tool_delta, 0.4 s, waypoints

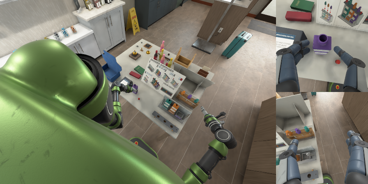R 521 701 226, 57 64 51, 66 0 -75, 126, tips 0 -75 146, 12 74 147, -12 74 147. L -44 883 582, 41 70 58, 82 0 -58, 64, tips 0 41 145, 12 -41 146, -12 -40 146. Base. Camera 1008, 0 86 51, 100 0 0

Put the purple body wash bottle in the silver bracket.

R500500500 L500501513500500500501t500501500i500499500m500499500 B500500500
